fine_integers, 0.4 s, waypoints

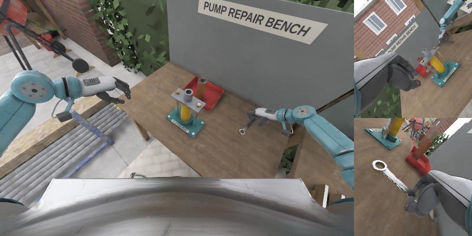R 460 -440 54, 8 6 -100, 75 66 10, 6, tips 18 31 106, 18 61 108, 6 44 66. L 418 203 301, 22 -31 -93, -53 76 -38, 13, tips 15 -32 125, 21 -61 125, 4 -61 125. Base. Head 0 58. Camera 112 0 649, 53 0 -85, 0 -100 0
46032,-44004,5428,12773,28168,1343,639,1781,3095,10632,1801,6075,10759,630,4392,6617,41754,20278,30128,-8977,28357,-5539,1333,1500,-3243,12457,2075,-6084,12544,410,-6067,12518,0,0,0,-10,10135

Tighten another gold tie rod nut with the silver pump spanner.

46047,-42667,6536,11848,28587,1324,270,1781,3212,10482,1928,5636,10521,630,4399,6724,41753,20281,30122,-8977,28357,-5540,1348,1503,-3232,12459,2073,-6106,12550,411,-6087,12527,-1,0,0,-18,10131
